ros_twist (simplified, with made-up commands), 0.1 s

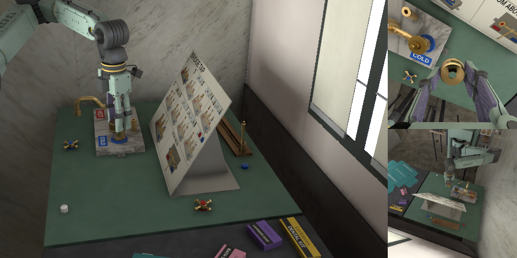R 575 8 893, 0 -1 -100, 44 -90 1, 47. Base. Camera 503 -1125 1456, 22 86 -46, 97 -24 2

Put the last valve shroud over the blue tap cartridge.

twist: {linear: {x: 0.019, y: 0.197, z: 0.071}, angular: {x: 0.00, y: 0.00, z: 0.00}}
gripper: {position: 0.040}
cmd_vel: {linear: {x: 0.000, y: 0.000}, angular: {z: 0.00}}
